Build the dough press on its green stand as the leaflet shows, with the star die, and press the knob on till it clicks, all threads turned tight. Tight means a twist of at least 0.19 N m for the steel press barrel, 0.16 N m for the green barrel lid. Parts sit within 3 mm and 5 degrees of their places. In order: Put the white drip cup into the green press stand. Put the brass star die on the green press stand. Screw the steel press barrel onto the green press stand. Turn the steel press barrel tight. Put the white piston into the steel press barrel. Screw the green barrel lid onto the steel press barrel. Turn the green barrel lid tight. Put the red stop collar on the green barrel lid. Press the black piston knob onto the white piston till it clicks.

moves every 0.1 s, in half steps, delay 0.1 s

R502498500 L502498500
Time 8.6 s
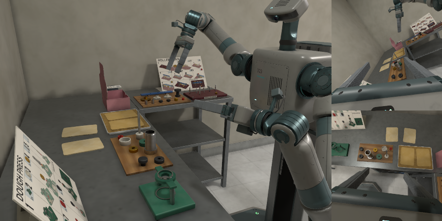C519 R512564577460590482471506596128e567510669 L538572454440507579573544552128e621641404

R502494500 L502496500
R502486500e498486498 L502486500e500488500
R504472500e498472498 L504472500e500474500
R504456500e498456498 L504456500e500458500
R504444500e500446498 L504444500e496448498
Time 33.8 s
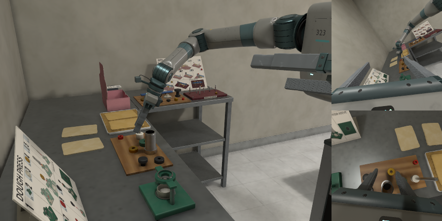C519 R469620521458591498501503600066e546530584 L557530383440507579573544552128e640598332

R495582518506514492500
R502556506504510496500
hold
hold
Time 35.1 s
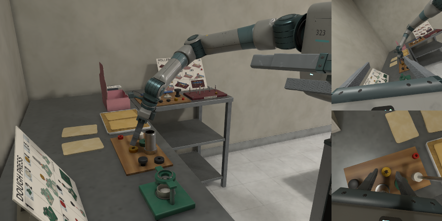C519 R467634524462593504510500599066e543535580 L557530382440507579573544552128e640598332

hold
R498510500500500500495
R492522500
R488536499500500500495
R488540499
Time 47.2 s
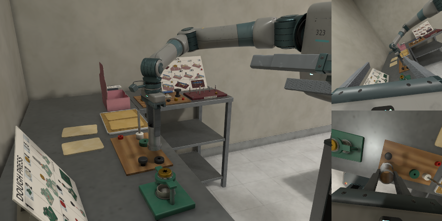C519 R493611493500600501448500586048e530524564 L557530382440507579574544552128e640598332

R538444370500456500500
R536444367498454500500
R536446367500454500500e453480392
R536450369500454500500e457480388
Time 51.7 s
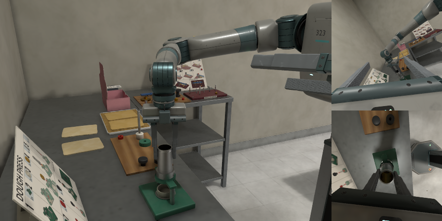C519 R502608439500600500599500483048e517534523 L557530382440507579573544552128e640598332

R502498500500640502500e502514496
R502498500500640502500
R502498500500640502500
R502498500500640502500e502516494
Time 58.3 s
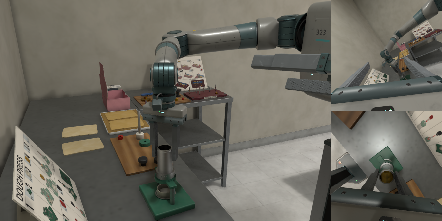C519 R502608439499600500407499537047e516527522 L557530382440507579573544552128e640598333

R500498500500500500490
R500498500500508500490
R500498500500546500490e498498492
R500498500500588500500
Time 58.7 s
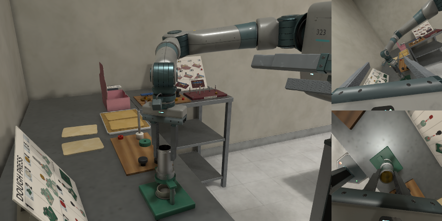C519 R502608439500600500408500539047e516527522 L557530382440507579573544552128e640598333

R500498502500622500500
R500498502500636500500
R500498502500642500500e500508496
R500498502500642502500
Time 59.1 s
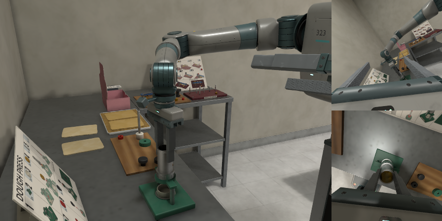C519 R502609439500600500460500592047e516528522 L557530382440507579573544552128e640598332

R500498502500642502500
R500498502500642502500
R500498502500642502500
R500498502500642502500e502512500
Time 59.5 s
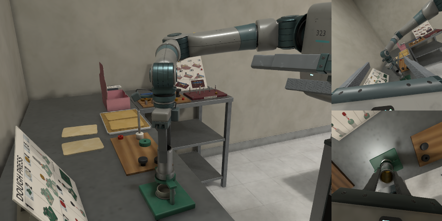C519 R502609439500600500540500592047e516530523 L557530382440507579573544552128e640598332

R500498502500642502500
R500498502500640502500
R500498502500640502500
R500498502500640502500e502514498
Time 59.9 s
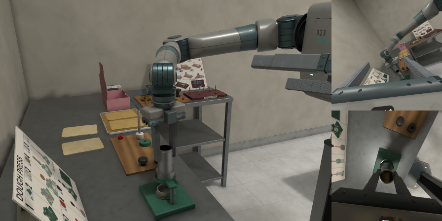C519 R502609439500600500594500535047e517532523 L557530382440507579573544552128e640598332

R500498502500642502500
R500498502500642502500
R502498502502642502500e502512498
R502498502502640502500
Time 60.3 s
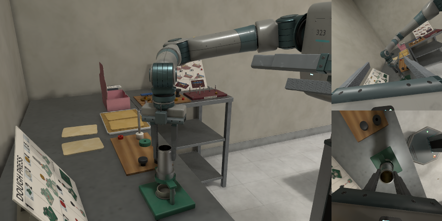C519 R502609439500600500590500456047e517535523 L557530382440507579573544552128e640598332

R502498502502640502500
R502498502502640502500
R502498502502640502500e502516494
R502498502500642502500
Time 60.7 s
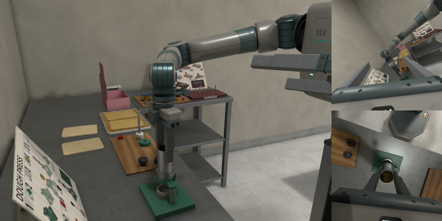C519 R502609439500600500531500405047e518538523 L557530382440507579574544552128e640598332

R502498502500642500500
R502498502500642500500e502514494
R502498502500640500500
R502498502500640500500
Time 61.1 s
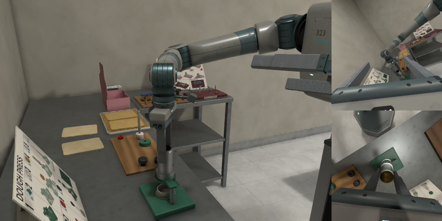C519 R502609439500600500452500412047e518540523 L557530382440507579573544552128e640598332

R502498502500640500500
R502498502500634500500
R502498502500596500500
R502498500500554500500
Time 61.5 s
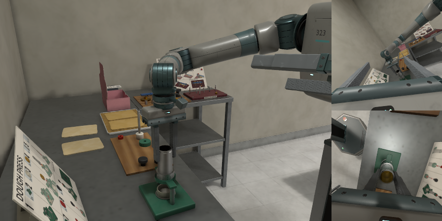C519 R502609439500600500407500462047e519543523 L557530382440507579573544552128e640598332

hold
hold
hold
hold
R502498502500500500514
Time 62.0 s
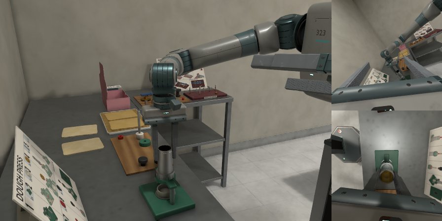C519 R502609439500600500403500476047e519545523 L557530382440507579573544552128e640598332

hold
hold
hold
R502498502500476500500
R502498502500432500500e494482494
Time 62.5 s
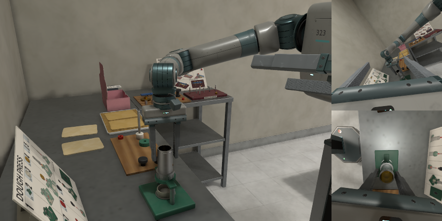C519 R502609439500600500403500476061e519545523 L557530382440507579573544552128e640598332

R502498500500392500500
R500498500500368500500
R502498502502362500500
R502496502500360500500
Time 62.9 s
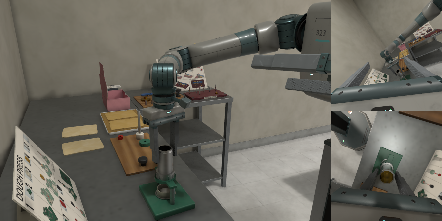C519 R502609439500600500432500426061e518541523 L557530382440507579573544552128e640598332

R502498502500360500500e494478496
R502498502500360500500
R502498502500358500500
R502498502500358500500
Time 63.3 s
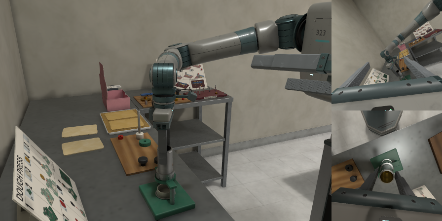C519 R502609439499600500506500400061e518538523 L557530382440507579573544552128e640598332

R502498502502358500500e496482496
R502498500502360500500
R502498500502360500500
R502500502500360498500
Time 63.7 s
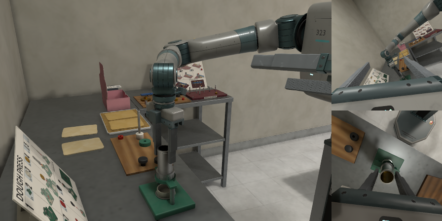C519 R502609439499600500577501436061e517535523 L557530382440507579573544552128e640598332

R502498502500360498500e496484496
R502498502500360500500
R502496500500360500500
R502498502500358500500
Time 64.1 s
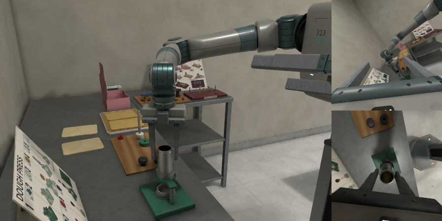C519 R502609439500600500599500510061e516533523 L557530382440507579573544552128e640598332

R502498502500358500500e498488496
R502498502500358500500
R502496500500360500500
R502498502500360500500e496484492
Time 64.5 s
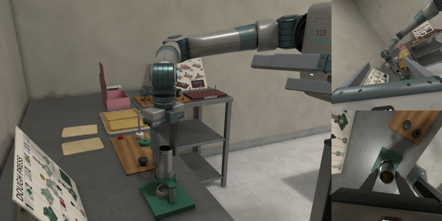C519 R502609439500600500561500579061e516530523 L557530382440507579573544552128e640598332

R502498502500360500500
R502498502500360500500
R502498500500360500500
R502498502500358500500
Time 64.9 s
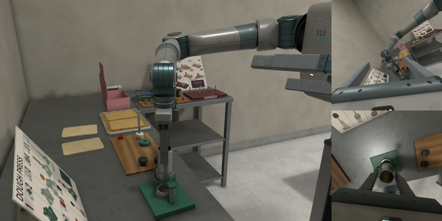C519 R502609439500600500495500600061e516528523 L557530382440507579573544552128e640598332

R502498502500358500500e498490494
R502498502500358500500
R502498500500384500500
R502498500500426500500
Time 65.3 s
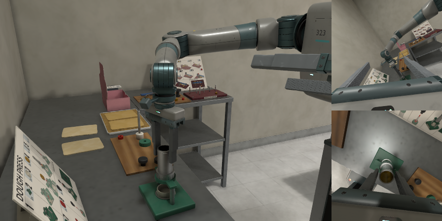C519 R502609440499600500418499557061e516527522 L557530382440507579573544552128e640598332

hold
hold
hold
hold
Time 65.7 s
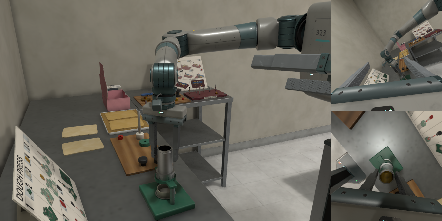C519 R502609439499600500407499537061e516526522 L557530382440507579573544552128e640598332

R502498502500502500460
R502498502500500500460
R502498502500500500460
R502498502500500500490
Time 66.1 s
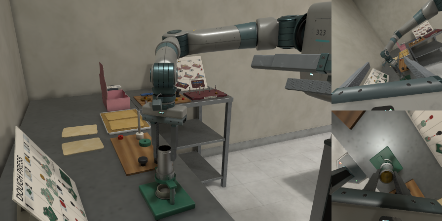C519 R502609439500600500407500538048e516526522 L557530382440507579573544552128e640598332

R502498502500508500490
R502498502500544500490
R502498502500588500500e500506496
R502498502500620500500
R502498502500634500500
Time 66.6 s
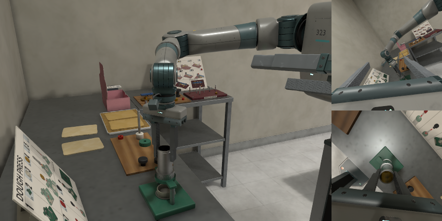C519 R502609439500600500417500555048e516527522 L557530382440507579573544552128e640598332

R500498502500638500500e500510496
R500498502500640500500
R500498502500640500500
R500498502500640502500
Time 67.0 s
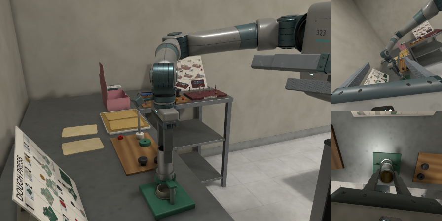C519 R502609439500600500489500599048e516529522 L557530382440507579573544552128e640598332

R500498502500640502500e500508494
R502498502500642502500
R502500502500644500500
R504500500500638500500
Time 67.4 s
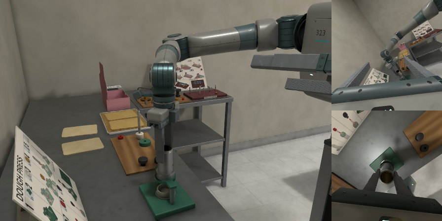C519 R502609440499600500562500578047e516531523 L557530382440507579574544552128e640598332

R502500500500600500500
R502500500500558500500
hold
hold
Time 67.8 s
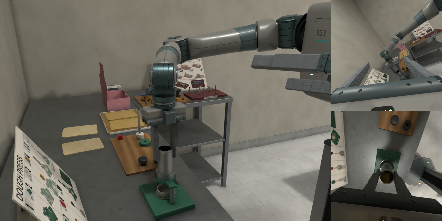C519 R502609439500600501592500538048e516532523 L557530382440507579573544552128e640598332

hold
hold
R502500502500504500513
hold
hold
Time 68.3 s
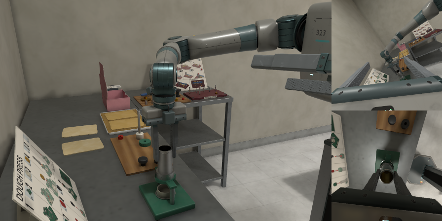C519 R502609439500600501593500536061e516532523 L557530382440507579573544552128e640598332

hold
R502486500
R502464500
R500436504500498502500e496464504
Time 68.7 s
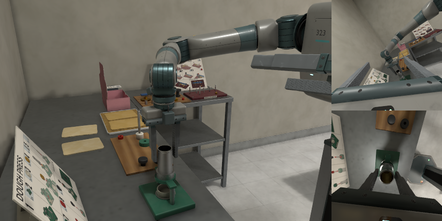C519 R502608439500600501594500535061e516532523 L557530382440507579573544552128e640598332

R500406510502492504500e494442506
R492410536504486506500
R483436575506478510500
R473472613508474510500
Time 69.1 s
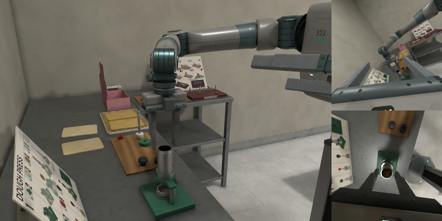C519 R501595442497600502592502540061e516523527 L557530382440507579573544552128e640598332

R466496635507472512500
R466504641508472510500
R466508639508472510500e537494610
R466506637510472510500e541488608
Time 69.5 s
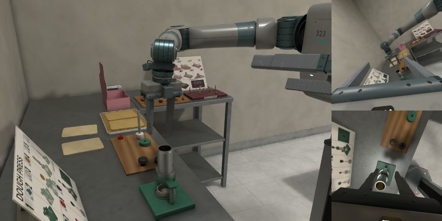C519 R496594463490599504584506554061e521522546 L557530382440507579574544552128e640598332

R466506637509472512500
R466506637509472512500
R466506639509472512500
R466506639510472510500
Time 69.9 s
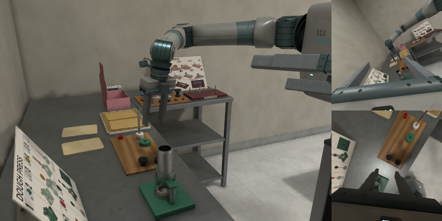C519 R489595486482598507574508567061e530520564 L557530382440507579573544552128e640598332

R466508637512472511500
R466508637512472511500
R466506635512474511500e564492579
R466504637514474511500
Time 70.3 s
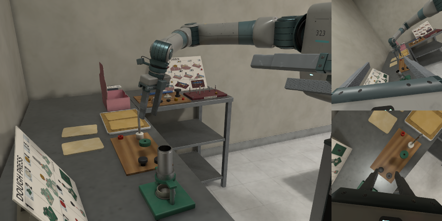C519 R483597509475596509561508579061e541520579 L557530382440507579574544552128e640598332

R466504637513474513500
R468506637514474511500
R466506637514474511500
R466504633514474511500
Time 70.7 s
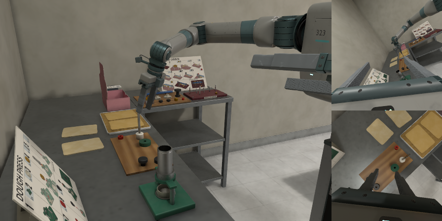C519 R477598532468594512548505588061e552520591 L557530382440507579573544552128e640598332

R468504627514474511500
R473502613512478511500
R480502589510482508500
R487498559506488506500
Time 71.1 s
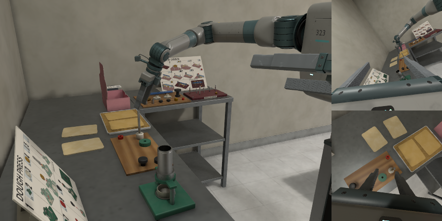C519 R472599552461591513535501594061e562519598 L557530383440507579574544552128e640598332

R493498530
hold
hold
hold
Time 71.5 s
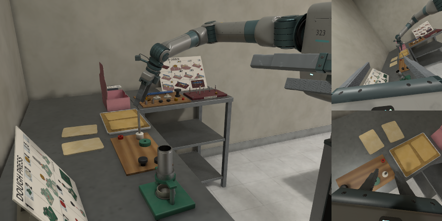C519 R470599558459590513531500595061e564519599 L557530382440507579574544552128e640598332

hold
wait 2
R504496496
R504496494
hold
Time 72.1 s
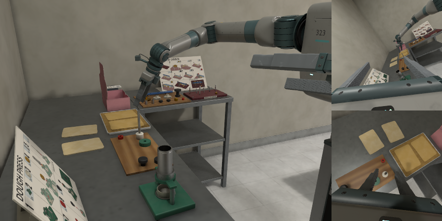C519 R470599558459590513531500595061e564519599 L557530383440507579574544552128e640598332

hold
hold
hold
R500512500500500500483
R498530500
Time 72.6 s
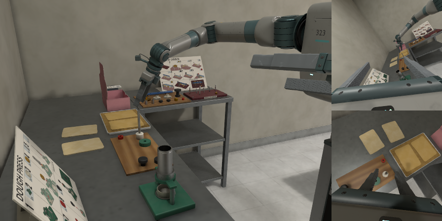C519 R470600557459590513531500595059e564519599 L557530383440507579573544552128e640598332

R496558502
R492574504
R492578504e473514481
R494572502
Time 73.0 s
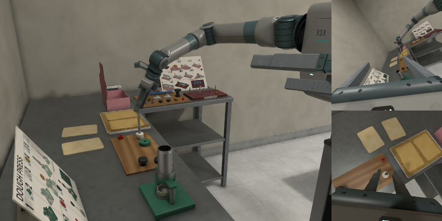C519 R469611558459590513531500595044e561522597 L557530383440507579574544552128e640598332

R498556502
R500540502
R502522500
R502508498
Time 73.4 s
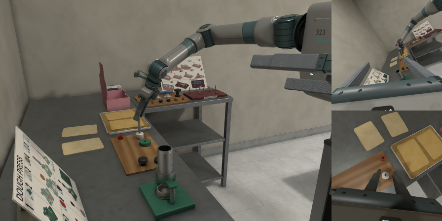C519 R468619558459590513531500595044e559523595 L557530383440507579573544552128e640598332

hold
hold
hold
R502496498500500500460
R502496498500500500460
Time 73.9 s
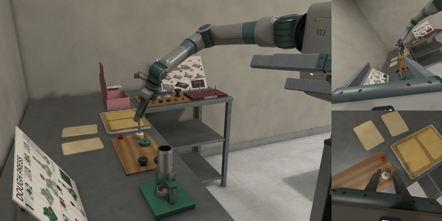C519 R468620558459590513531500595044e559524595 L557530383440507579574544552128e640598332

R502496500500500500464
hold
hold
hold
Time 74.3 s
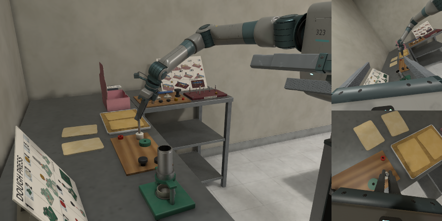C519 R468620558459590513531500595011e559524595 L557530383440507579574544552128e640598332

R502484498
R504464498502496500500
R509442478500492500500
R520428449500484498500
R532426413500480498500
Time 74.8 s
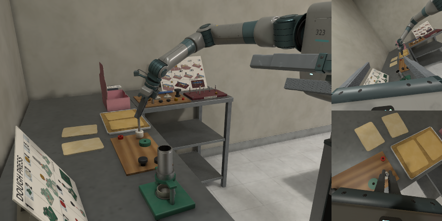C519 R469614557459590512529500596011e560522596 L557530383440507579574544552128e640598332

R539432390500476498500
R544438378500476498500
R544442372500476498500
R546442372500476498500e459486470
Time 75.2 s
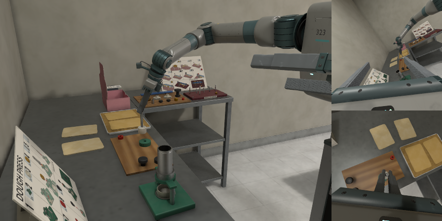C519 R474604540459591507516499599011e558521595 L557530382440507579574544552128e640598332

R546442372498476498500
R548442372498476498500
R548444372498476498500
R546444372500474498500
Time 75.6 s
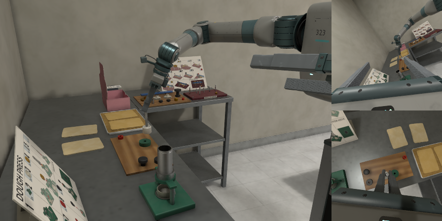C519 R482594518459591501502499600011e550518589 L557530383440507579574544552128e640598332

R546444372500474498500
R546444374500476500500
R548444374498476500500e439478431 Le498500500
R546442374498476500500e439474427
